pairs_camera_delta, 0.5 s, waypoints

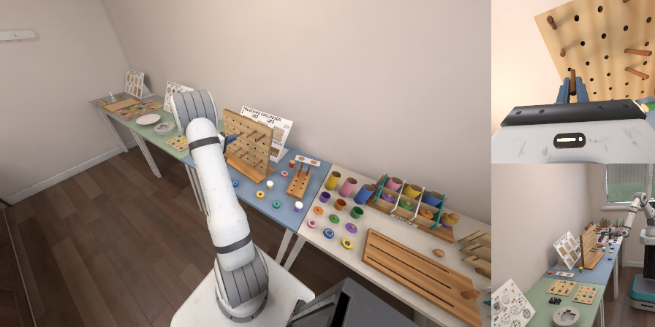R -60 -140 876, 68 -45 58, -20 65 74, 11. Base. Head -51 42. Camera 790, 0 -74 -67

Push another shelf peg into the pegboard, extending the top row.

position x=+10 y=-20 z=+13 rotation rx=+3.5 ry=+0.7 rz=-0.7 grip=-11 | base forward=+0 left=+0 turn_left=+0.0
